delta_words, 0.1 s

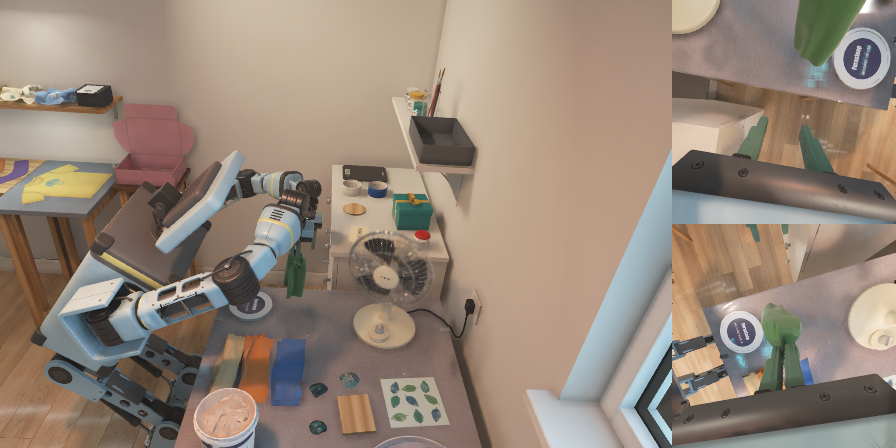R -77 876 1255, 1 99 17, 100 -1 -3, 5. L -54 982 1461, -1 95 -30, -100 0 4, 44. Base. Camera 1129, 3 52 86, 100 -6 0

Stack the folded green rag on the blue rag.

R left 17 away 3 tipaway 0 open 1 L right 0 B500500500
